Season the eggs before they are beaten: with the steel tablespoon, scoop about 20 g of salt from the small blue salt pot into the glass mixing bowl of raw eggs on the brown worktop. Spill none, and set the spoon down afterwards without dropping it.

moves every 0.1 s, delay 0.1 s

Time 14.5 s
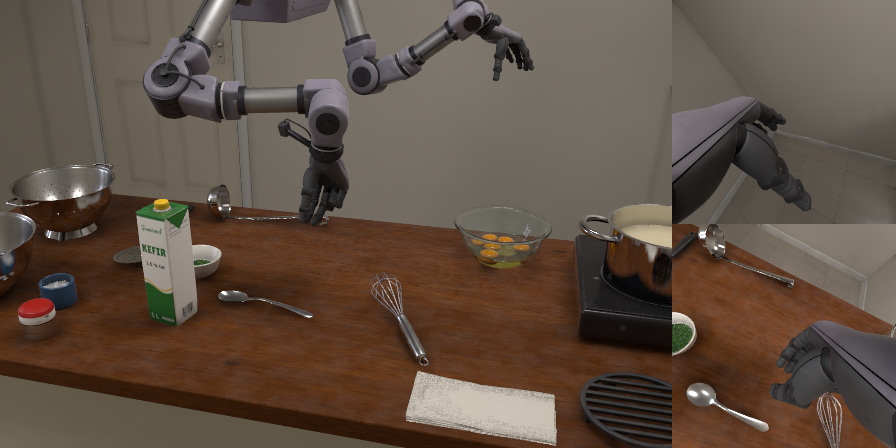C524 R486642572468588466530543585025t515527624i522566626m505566625r489540566l473538560e422581591 L619601722520598491417512446096t515512623i526395624m505394625r484394622l460398603e523604724

R484534470499501500500
R487528475
R491519482
R495511490
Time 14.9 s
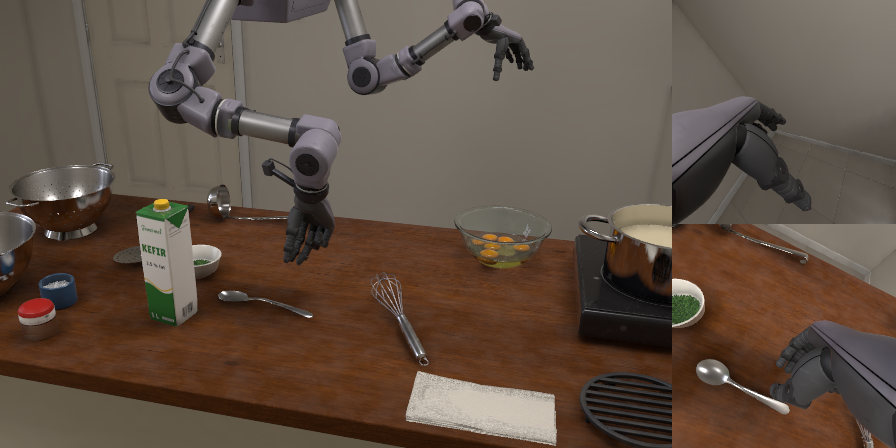C524 R479657559467588467532544584025t515527624i522566626m505566625r489540566l473538560e424584593 L619601722520598491417512446096t515512623i526395624m505394625r484394622l460398603e523604724

R497506495
R499502499500500500500
R500500500
hold
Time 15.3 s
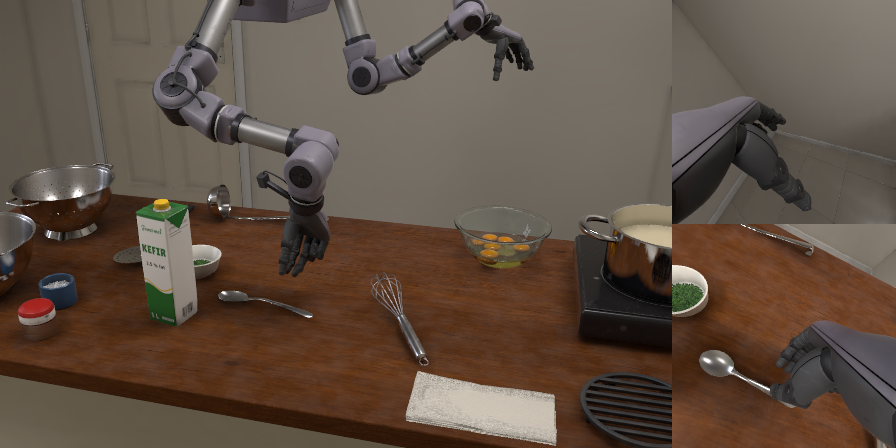C524 R477660556467588466531544584025t515527624i522566626m505566625r489540566l473538560e426585594 L618601722520598491417512446096t515512623i526395624m505394625r484394622l460398603e523604724

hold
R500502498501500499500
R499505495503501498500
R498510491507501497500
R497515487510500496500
